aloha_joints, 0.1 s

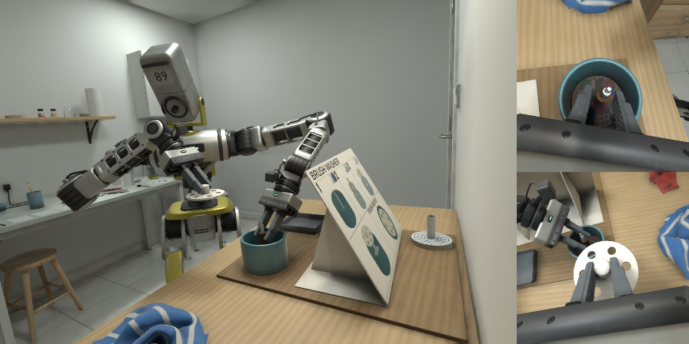R joints 71 18 -56 114 -123 85 -148, 446 59 228, 45 53 -72, 77 -64 0, 23. L joints 110 61 -128 105 -58 33 140, 486 200 91, 31 -57 -76, -88 -48 0, 32. Torso joints 337. Base. Camera 1194 105 375, -98 13 -16, 15 99 -9
[1.924, 1.065, -2.230, 1.827, -1.019, 0.577, 2.445, 0.29, 1.244, 0.307, -0.983, 1.982, -2.143, 1.490, -2.580, 0.21, 0.337, 0.000, 0.000, 0.000]

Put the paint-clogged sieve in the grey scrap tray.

[1.910, 1.049, -2.230, 1.820, -1.022, 0.559, 2.450, 0.29, 1.243, 0.308, -0.983, 1.982, -2.143, 1.490, -2.581, 0.00, 0.337, 0.000, 0.000, 0.000]
